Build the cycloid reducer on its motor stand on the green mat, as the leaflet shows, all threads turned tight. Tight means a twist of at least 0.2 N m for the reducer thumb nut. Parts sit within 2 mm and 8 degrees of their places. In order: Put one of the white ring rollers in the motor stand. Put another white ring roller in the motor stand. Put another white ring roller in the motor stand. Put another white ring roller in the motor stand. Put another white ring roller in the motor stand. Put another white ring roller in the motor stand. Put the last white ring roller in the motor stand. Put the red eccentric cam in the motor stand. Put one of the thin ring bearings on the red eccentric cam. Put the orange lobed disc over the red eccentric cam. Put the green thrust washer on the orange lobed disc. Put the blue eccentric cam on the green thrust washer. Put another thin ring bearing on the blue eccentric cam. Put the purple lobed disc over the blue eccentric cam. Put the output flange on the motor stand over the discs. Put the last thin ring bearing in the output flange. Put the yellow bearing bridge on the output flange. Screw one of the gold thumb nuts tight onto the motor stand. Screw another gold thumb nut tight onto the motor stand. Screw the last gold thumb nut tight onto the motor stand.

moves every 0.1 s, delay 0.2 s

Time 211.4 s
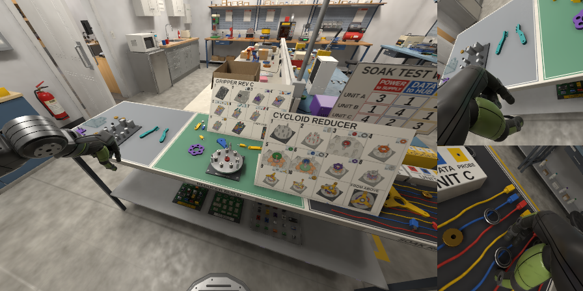C542 R703625303500600500600500506046t515516625i524578625m506577625r490540566l479539560e635558240 L414594330500600500514500401012t515472625i515434626m506456574r490460566l479461559e368555248 E500541

hold
hold
R499499499
R499500499
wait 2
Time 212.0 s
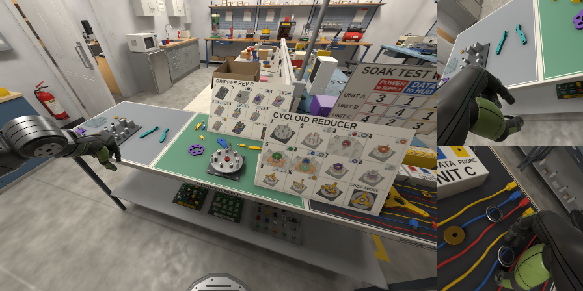C542 R703627303500600500600500506046t515516625i524578625m506577625r490540566l479539560e635558241 L414594330500600500514500401012t515472625i515434626m506456574r490460566l479461559e368555248 E500541

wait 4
R500500499
hold
hold
Rt500506500i500495500m500495500
hold
Ri500495500m500495500
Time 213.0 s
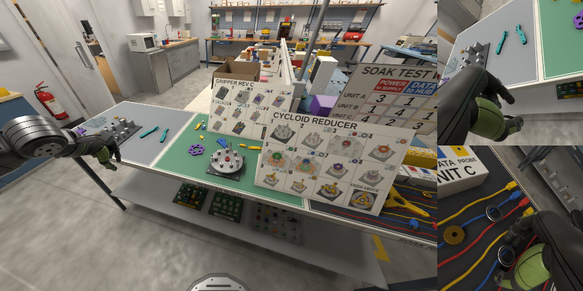C542 R703627303500600500600500506046t515516625i524577625m506577625r490541566l479539560e635558241 L414594330500600500514500401012t515472625i515434626m506456574r490460566l479461559e368555248 E500541

Rt500506500i500495500m500495500
Rt500506500i500495500m500495500
Ri500495500m500495500
Rt500506500i500495500m500495500
